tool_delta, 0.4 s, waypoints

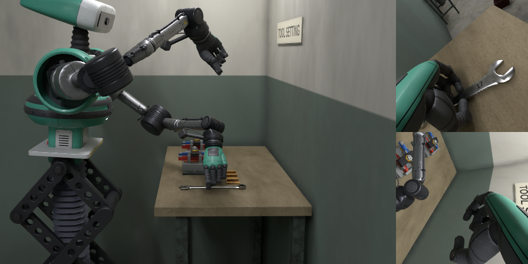R 72 82 1502, 57 82 0, -1 1 100, 17, tips 17 24 106, 17 70 108, 7 43 74, -10 40 66, -22 39 59. L 37 444 1485, 0 100 -5, -1 5 100, 4, tips 18 -33 106, 19 -60 108, 6 -44 67, -10 -41 60, -21 -40 54. Base. Camera 442, 0 17 99, 100 0 0

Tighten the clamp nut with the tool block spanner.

R500500500500500501501t500501501i500500500m500500500r500500499l500500500 L500500497500500501496t500498499i501505497m500500502r500501500l500499500 B500500500
